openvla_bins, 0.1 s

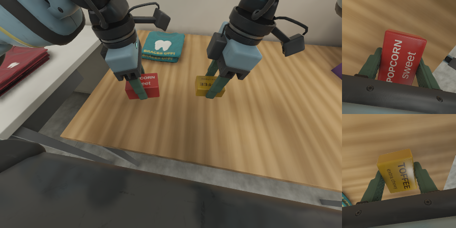R 104 -76 304, -18 51 84, -6 85 -53, 52. L -79 -78 318, 13 51 85, 12 84 -53, 57. Base. Head 10 58. Camera 338, 0 -53 -85

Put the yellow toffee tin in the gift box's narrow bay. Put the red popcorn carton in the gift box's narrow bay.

134 118 129 128 127 127 117 130 121 127 128 129 130 127 128 128 128 128 128
